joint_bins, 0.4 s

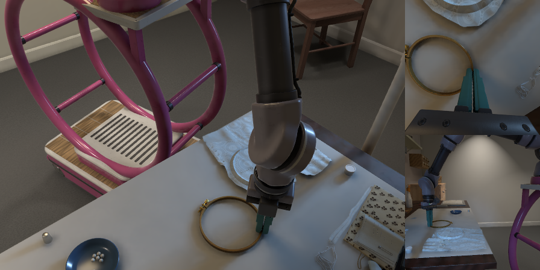R joints 18 70 -14 78 14 40 17, 815 -385 15, 0 1 -100, 94 34 0, 2. Camera 928 -774 634, -41 61 -68, 83 56 0

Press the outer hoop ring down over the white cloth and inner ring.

125 122 126 134 130 126 132 0
